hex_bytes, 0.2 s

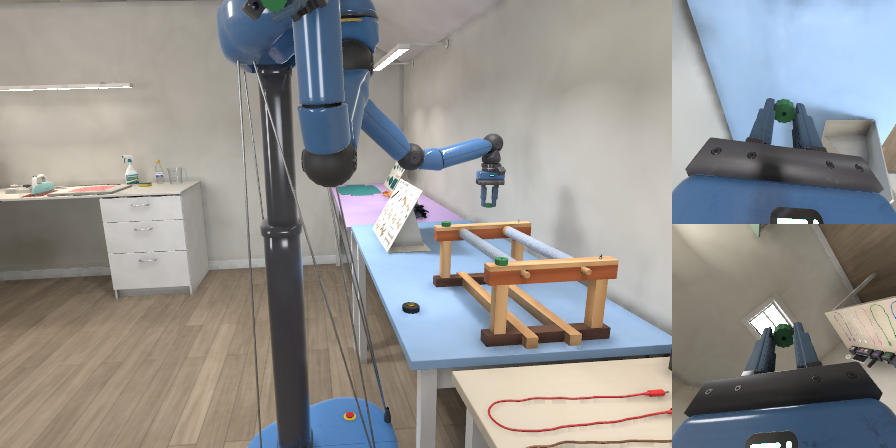R -59 -137 500, -15 48 -86, 44 82 38, 28. L 573 315 1612, -2 100 0, -99 -1 12, 28. Base. Camera 1371, -1 23 97, 100 3 0

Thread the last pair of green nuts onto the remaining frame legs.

76996B7FB7B68388ACFFF95379E7E4802804736FFF800800800
